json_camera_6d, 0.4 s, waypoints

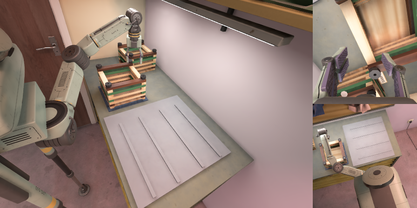R -142 -282 922, -10 71 70, -99 1 -15, 70. Base. Camera 674, 10 -72 -69
{"arm": {"position": [-0.142, -0.282, 0.922], "rotation": [0.111, 0.704, -0.701, -0.989, 0.009, -0.148], "gripper": 0.070}, "base": [0.000, 0.000, 0.000]}

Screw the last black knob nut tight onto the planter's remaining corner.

{"arm": {"position": [-0.070, -0.191, 0.831], "rotation": [0.112, 0.698, -0.707, -0.989, 0.010, -0.147], "gripper": 0.070}, "base": [0.000, 0.000, 0.000]}
